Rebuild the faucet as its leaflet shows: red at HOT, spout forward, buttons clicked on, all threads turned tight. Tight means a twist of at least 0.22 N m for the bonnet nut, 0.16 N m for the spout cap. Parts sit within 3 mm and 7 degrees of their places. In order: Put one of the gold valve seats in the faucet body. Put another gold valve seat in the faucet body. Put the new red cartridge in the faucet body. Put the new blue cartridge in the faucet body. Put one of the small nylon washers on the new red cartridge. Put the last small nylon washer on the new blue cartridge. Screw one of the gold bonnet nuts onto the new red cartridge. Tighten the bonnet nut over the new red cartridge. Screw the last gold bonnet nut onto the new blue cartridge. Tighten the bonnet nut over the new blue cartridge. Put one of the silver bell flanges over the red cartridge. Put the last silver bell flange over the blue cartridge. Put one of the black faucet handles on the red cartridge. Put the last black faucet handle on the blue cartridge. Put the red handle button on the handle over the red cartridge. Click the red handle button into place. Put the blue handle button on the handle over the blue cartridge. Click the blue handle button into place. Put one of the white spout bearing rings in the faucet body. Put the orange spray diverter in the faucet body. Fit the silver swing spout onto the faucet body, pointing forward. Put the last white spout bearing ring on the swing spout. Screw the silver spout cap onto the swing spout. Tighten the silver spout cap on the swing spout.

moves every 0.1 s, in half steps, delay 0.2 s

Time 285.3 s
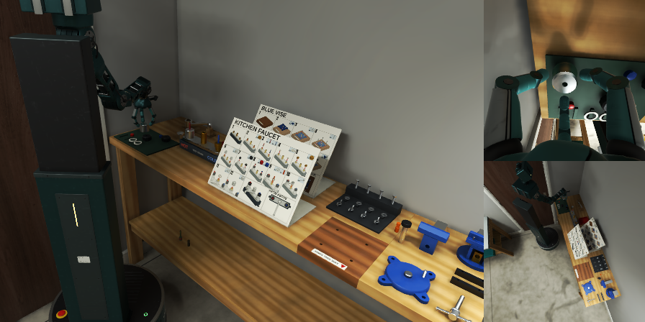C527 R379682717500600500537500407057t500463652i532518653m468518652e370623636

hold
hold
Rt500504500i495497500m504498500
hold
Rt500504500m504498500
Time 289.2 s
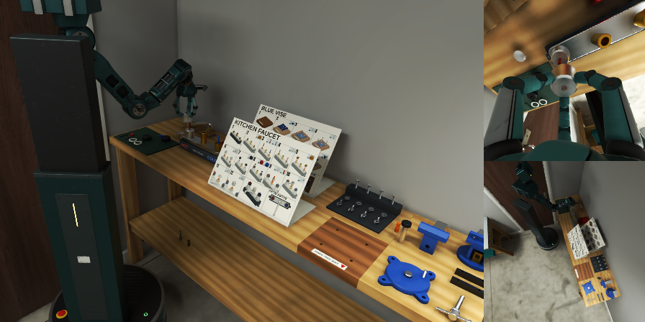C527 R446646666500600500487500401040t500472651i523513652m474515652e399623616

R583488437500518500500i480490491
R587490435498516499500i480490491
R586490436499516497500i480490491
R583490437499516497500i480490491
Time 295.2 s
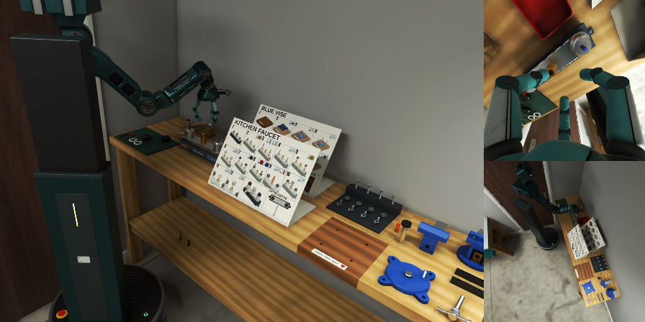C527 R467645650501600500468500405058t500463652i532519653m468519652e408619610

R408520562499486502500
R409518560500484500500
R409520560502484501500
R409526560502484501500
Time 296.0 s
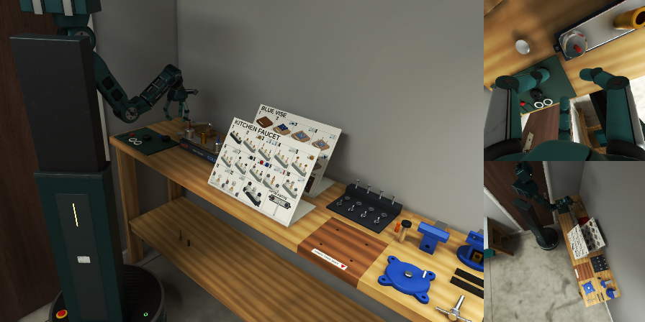C527 R429657675500600499490500400058t500463652i532519653m468519652e385629616

R446584536500488500500
R453578532500490500500
R470560521502494501500
R484542511
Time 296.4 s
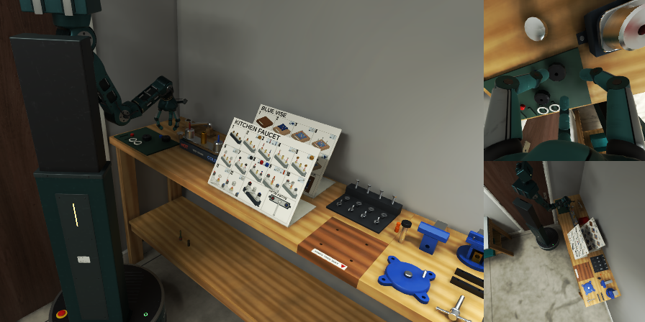C527 R417674683500600499499499400058t500463652i532519653m468519652e378632615

R493524503
R500514500
R502506501
R500504500
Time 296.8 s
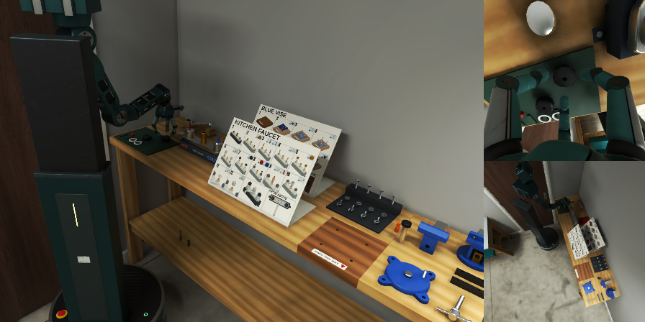C527 R415680684500600500500500400058t500463652i532519653m468519652e377632614

R500500500500498500500
R500500500
hold
hold
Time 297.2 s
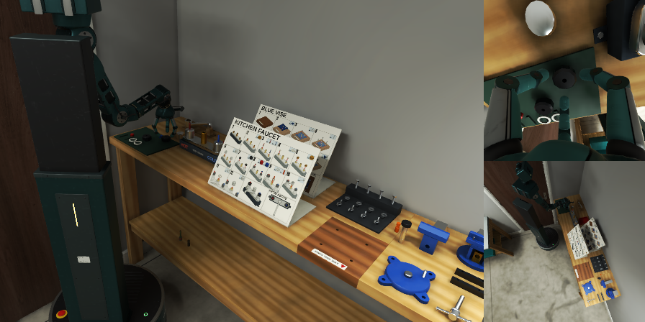C527 R415681684500600500501500400058t500463652i532519653m468519652e377632614

R500508500
R498518499
R498526499
R498528499
R500522500
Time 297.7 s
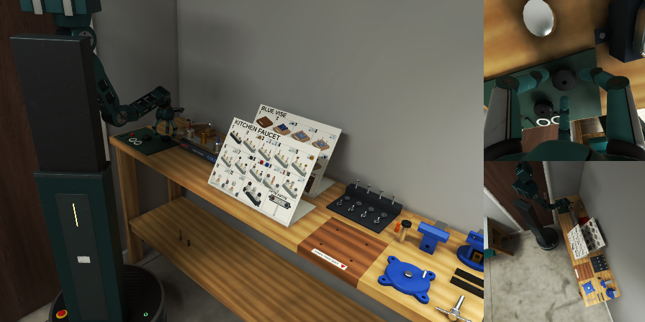C527 R415684684499600500500500400058t500463652i532519653m468519652e376633614

R500514500
R500506500
hold
hold
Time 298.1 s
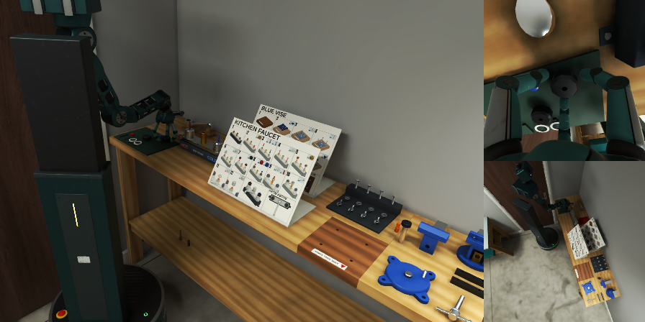C527 R415687684499600500501500400058t500463652i532519653m468519652e376633613

R500500500t500502501i497499500m502499500
Rt500504501i496497500m504498500
Rt500504500
Rt500506500i496497500m504498500
Rt500506500i496497500m504498500
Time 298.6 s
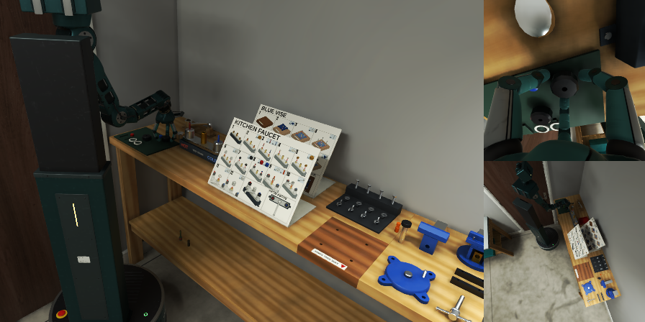C527 R414687684500600500501500400051t500466653i529517653m470517652e376633613

Rt500505500i496497500m504498500
Rt500505500i496497500m504498500
Rt500503499i496498499m504498499
Rt500509496i488493495m512493495
Rt500515494i481489491m519489491
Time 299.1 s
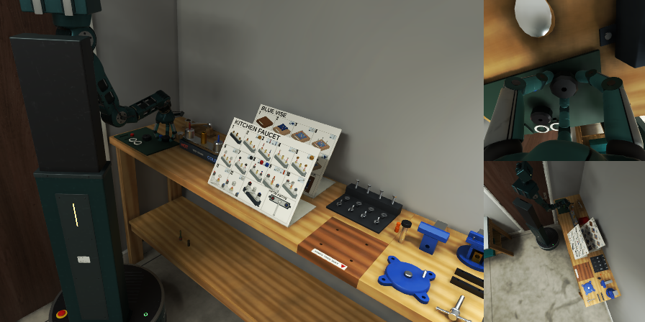C527 R415687684500600500501500400043t500471653i526515653m473515653e376633613

Rt500517493i479488490m521488490
hold
hold
R500488500
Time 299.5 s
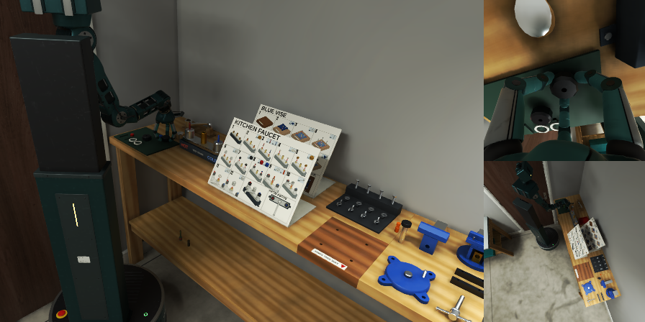C527 R415687684500600500501500400040t500473652i524514652m474515652e376633613

R500472500t500515494
R506456499
R512446496
R521438492500504500500
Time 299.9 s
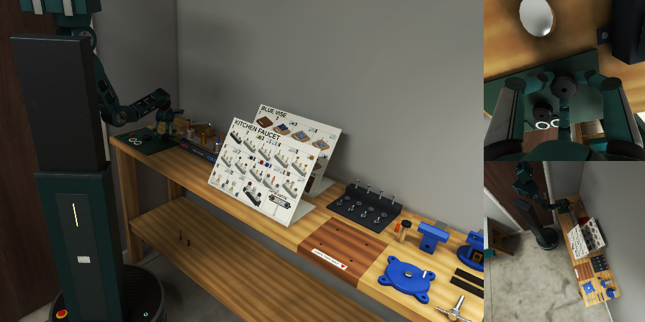C527 R415682684500600500501500400040t500473652i524514652m474515652e376632614

R531434489500508500500
R544426483500510500500
R552420479500512500500
R560422477500512500500
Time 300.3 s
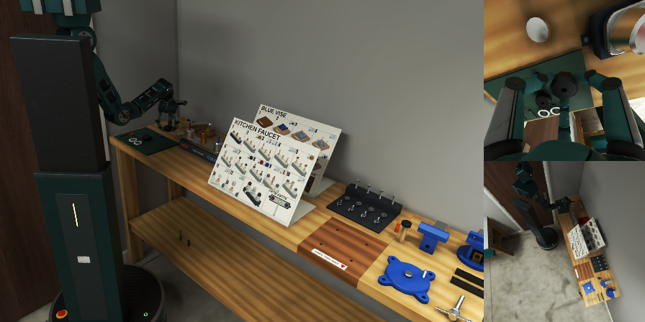C527 R421668682500600500496500400040t500473652i524514652m474515652e381631616

R567430474498512499500
R575444472497514501500
R579460470499514502500
R569478473500512500500
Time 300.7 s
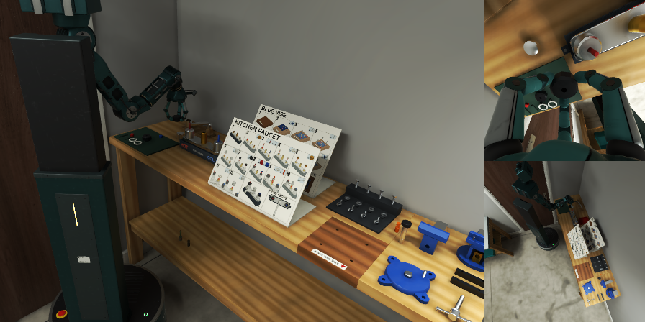C527 R435654676500600500486500401040t500473652i524514652m474515652e390626619

R552494479498510499500
R529508488498506499500
R513518494
R503516499
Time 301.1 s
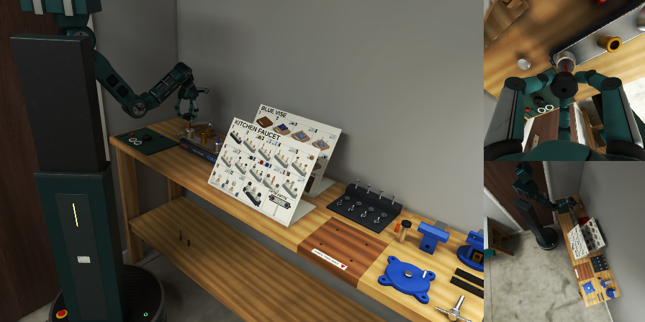C527 R447651672499600500479500402040t500473652i524514652m474515652e397623619

hold
hold
hold
R500506500
R500512500i480490490
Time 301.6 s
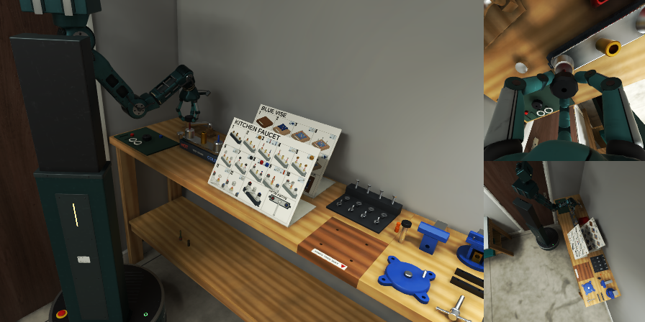C527 R447654672500600500479500402040t500473652i524514652m474515652e396624618

R500516500i480490490
R500520500i480490490
R500530500i480490491
R500538500i480490491
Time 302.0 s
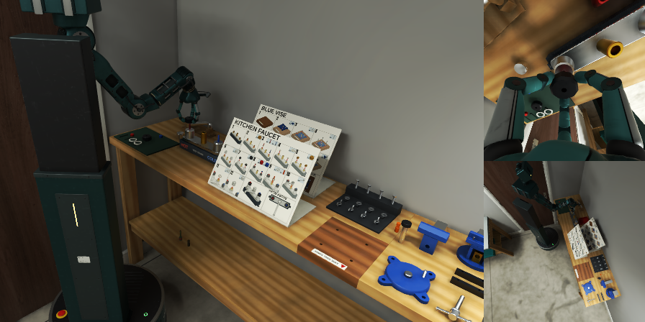C527 R447656672500600500479500402040t500473652i524514652m474515652e395624617

R500534500i480490491
R500522500i480490491
R500510500i480490491
Ri480490491
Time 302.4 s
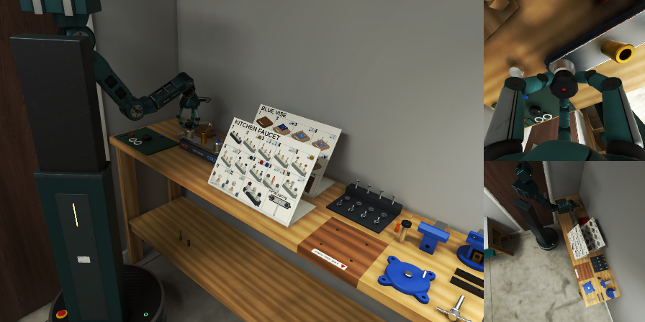C527 R447663672500600500479499402040t500473652i524514652m474515652e394625616

Ri480490491
Ri480490491
Rt500511496i485493494m516491494
Rt500504499i495497498m506497498
Rt500499500i501500500m499500500
Rt500499500
Rt500498500i501501500m499501500
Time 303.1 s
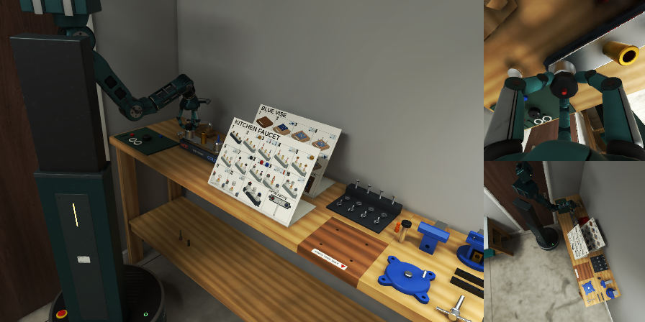C527 R447664672500600500479500402043t500472652i525515652m473516652e394626616

Rt500498500i502501500m498501500
Rt500494500i505503500m495503500
hold
Rm498501500
Rt500498500
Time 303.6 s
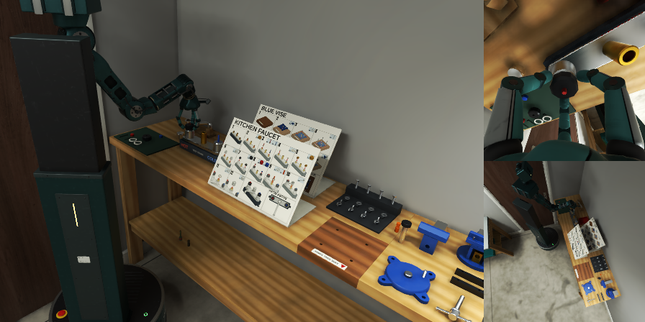C527 R447664672500600500479500402053t500466653i529517652m469518652e394626616

hold
hold
R500486500
R497470501
R492454502
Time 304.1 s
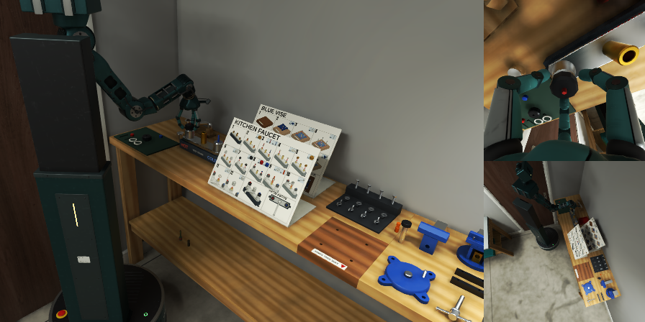C527 R447663672500600500479500402055t500464653i531518652m469518652e394625616

R483448504500498500500t500498500i502501500m499501500
R474460507500486500500
R464478508500472500500t500499500
R456492510500464500500
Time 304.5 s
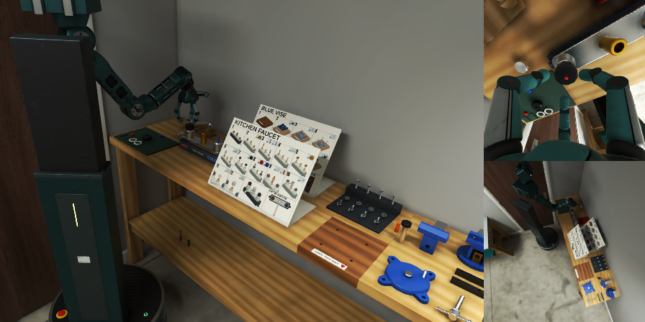C527 R444654673500600500483500401057t500463653i532518652m468518653e395624618

R448500511500462500500
R443508515499462502500
R444514517501464503500
R448520519502464501500
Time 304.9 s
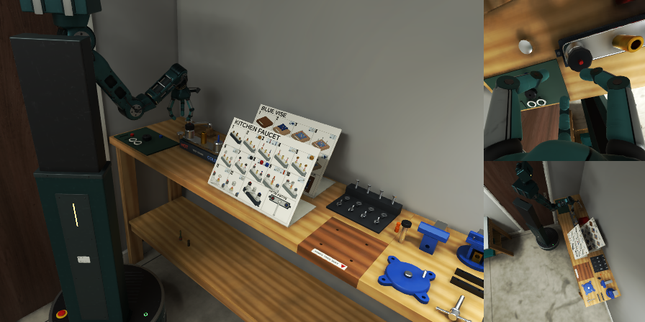C527 R434653675501600500510500401058t500463653i533519652m468519653e391626618

R448524519500462500500
R448528519500462500500
R448530519499464502500
R449530517499464502500
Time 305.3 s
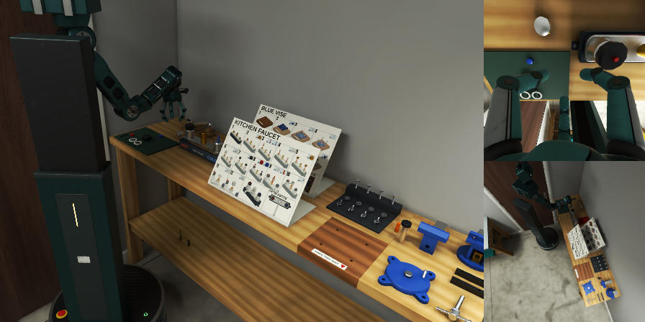C527 R423658679501600500537500407058t500463653i533519652m468519653e387627619

R450530515500464500500
R448532514502464501500
R446532513502462501500
R446530510500462500500
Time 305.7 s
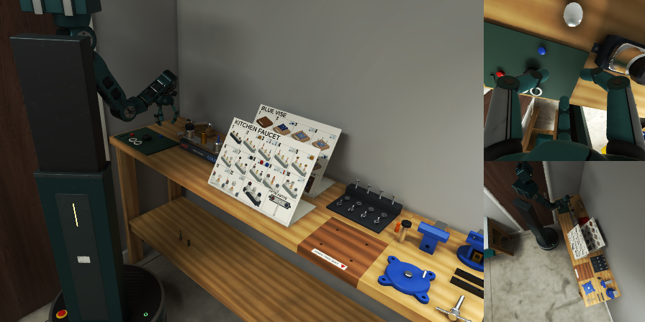C527 R412665682500600500560500420058t500463653i533519652m468519653e383629620

R447530509500464500500
R448532507500464500500
R446532506499464502500
R447530504499464502500
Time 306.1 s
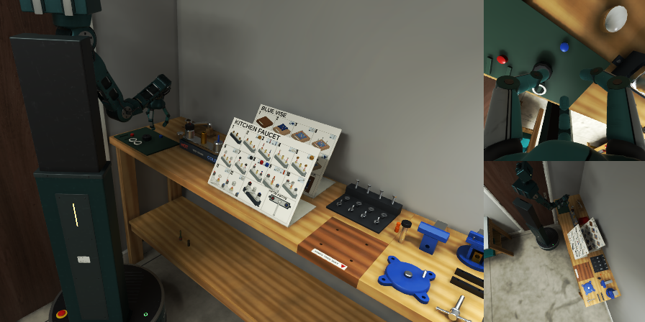C527 R400671684500600500580500439058t500463653i533519652m468519653e379630620

R450530504500466500500
R464526501500476500500
R478522500500486500500
R491516499502494501500
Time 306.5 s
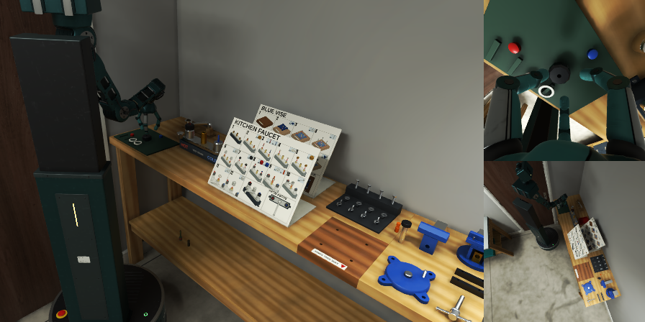C527 R390678685500600500591500459058t500463653i533519652m468519653e375630621

R498510499
R502506501
R502504501
hold
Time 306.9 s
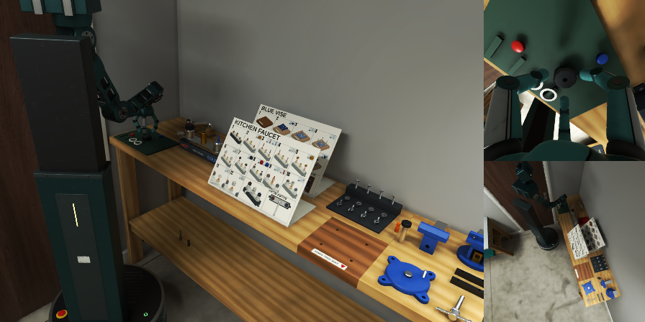C527 R389680685500600500593500462058t500463653i533519652m468519653e375630620

hold
R500510500
R500518500
R501524498
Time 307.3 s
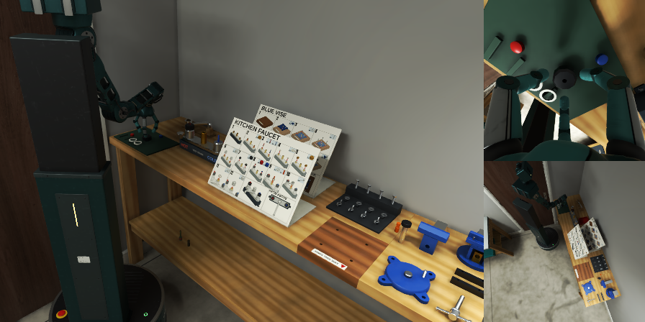C527 R389681685500600501592500462058t500463653i533519652m468519653e375630620

R501526498
R500524500
R500516500
hold
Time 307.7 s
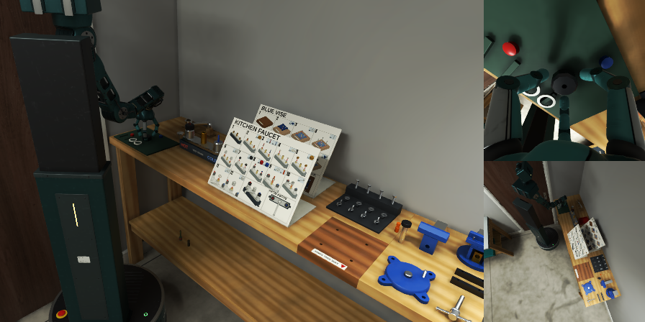C527 R389687685500600500592500462058t500463653i533519652m468519653e375631620

R500502500
Rt500503500i498499500m503499500
Rt500505500i496497500m504497500
Rt500505500
Rt500505500i496498500m504497500
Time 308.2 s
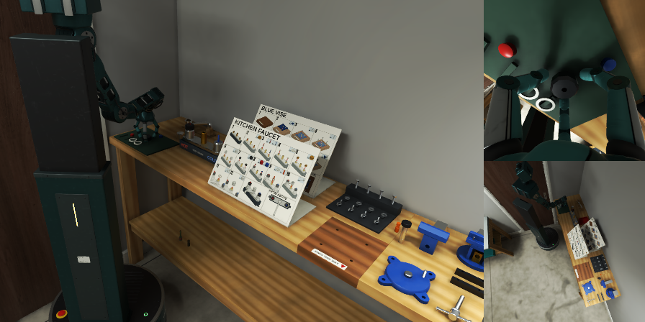C527 R389687685500600500592500462056t500464653i532518652m469518653e375631620

Rt500505500i496498500m504497500
Rt500505500i496498500m504497500
Rt500505500i496498500m504497500
Rt500500499i496497500m500500499
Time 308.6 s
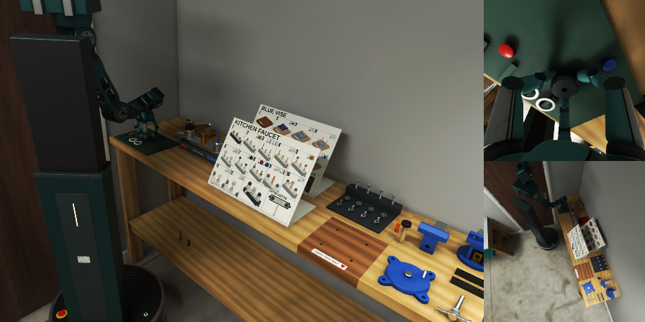C527 R389687685500600500592500462045t500470653i527516652m473515653e375631620

Rt500504498i495497498m506497498
Rt500511496i488493495m514492494
Rt500517494i481489491m521488491
Rt500517493i480489490m522487489
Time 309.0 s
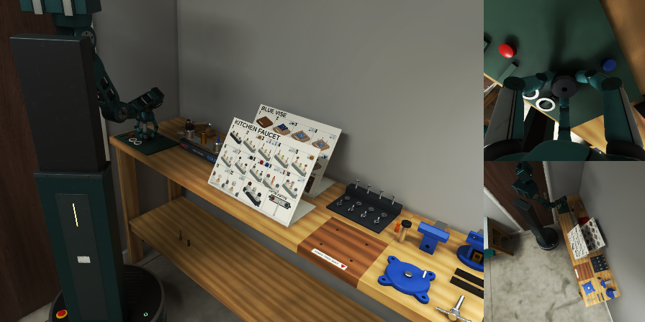C527 R389687685500600500592500462042t500471652i525514653m474515652e375631620

Rm521487490
hold
Rt500516494
hold
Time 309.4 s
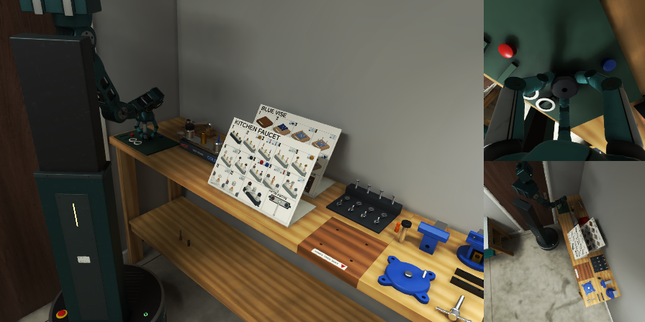C527 R389687685500600500592500462039t500473652i524514652m475515652e375631620

hold
R503484499
R507470500
R520458499500508500500
R535454497497518501500
R558448495500528500500
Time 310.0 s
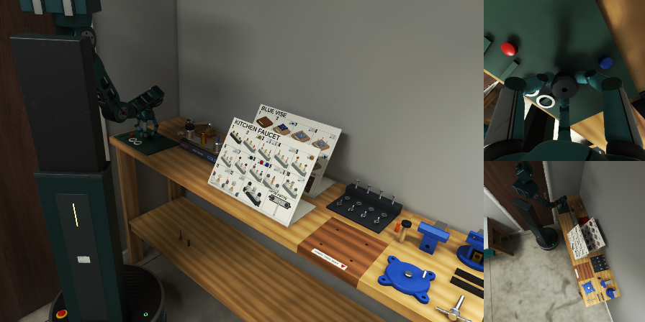C527 R390683685500600501592500461039t500473652i524514652m475515652e376630620

R574448493500534500500
R581448488500536500500
R582446484500538500500
R582448476500538500500
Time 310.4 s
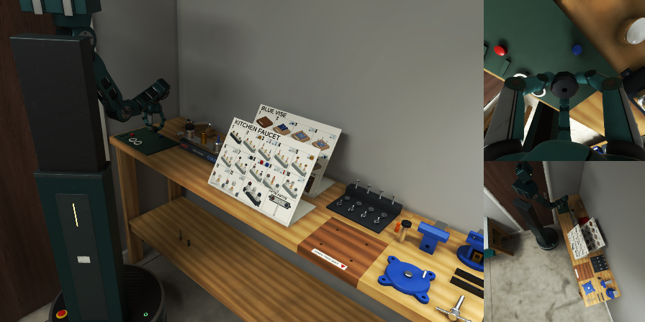C527 R403673684500600500582500443039t500473652i524514652m475515652e382628621

R578448471498538499500
R573450464498536499500
R570452457500536500500
R566458449500538500500
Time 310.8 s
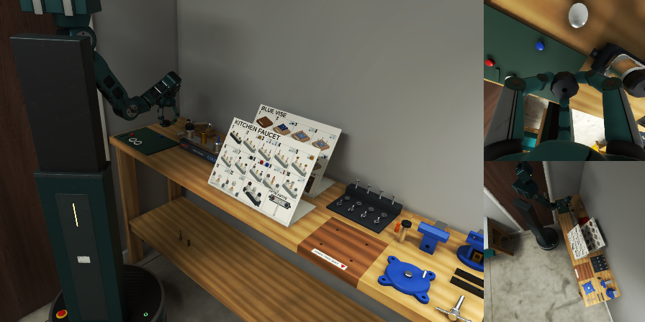C527 R420662678500600500563500422039t500473652i524514652m475515652e389626620

R563464446498538499500
R560472443498538499500
R560476443500536500500
R562480445500536500500i481490491m521487490
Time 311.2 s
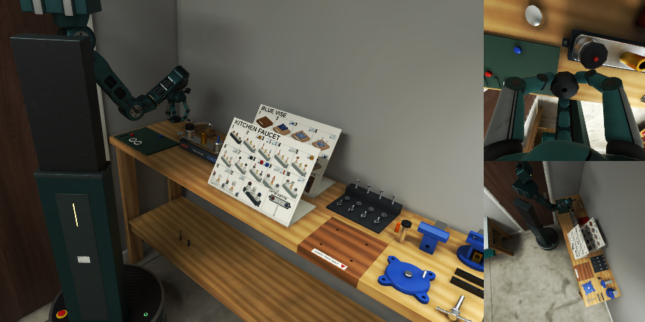C527 R434653668500600500539500408039t500473652i524514652m475515652e395625615

R567482448498538499500
R572482454498538499500
R577482457500538500500i481490491m521486490
R584480459501536498500i481490491m521486490
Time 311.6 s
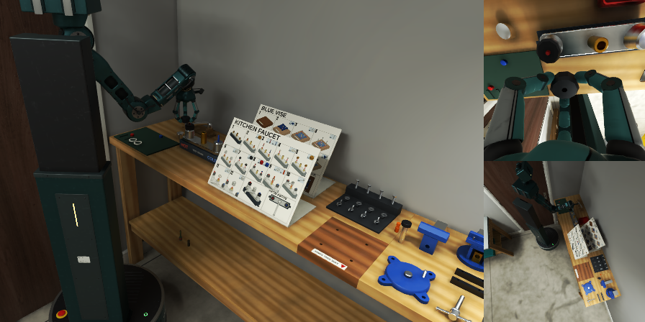C527 R448649656499600500513500401039t500473652i524514652m475515652e401623611

R586480455499536497500i481490491m521486490
R589480455498538499500i481491491m521486490
R587484456500538500500i481491491m521486490
R584490459500536500500i481491491m521486490
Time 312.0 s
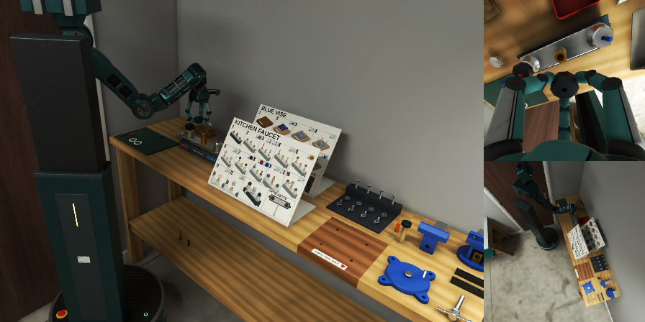C527 R466645647500600500486500401039t500473652i524514652m475515652e411618608

R571500463499532497500i481491491m521486490
R549524475499522497500i481491491m521486490
R529546485i481491491m521486490
R513548494i480491491m521486490
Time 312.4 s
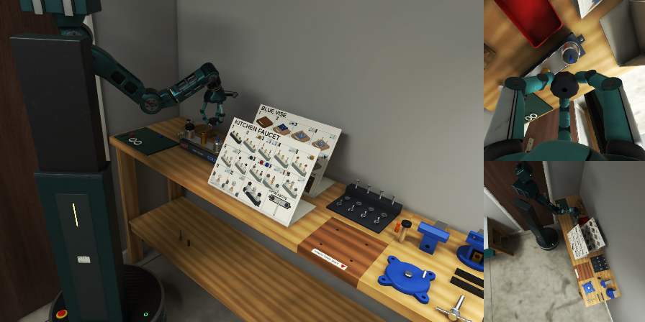C527 R482644639500600500461500408039t500473652i524514652m475515652e417612605

R504538498i480491491m521486490
R500522500i480491491m521486490
Ri480491491m521486490
Ri480491491m521486490
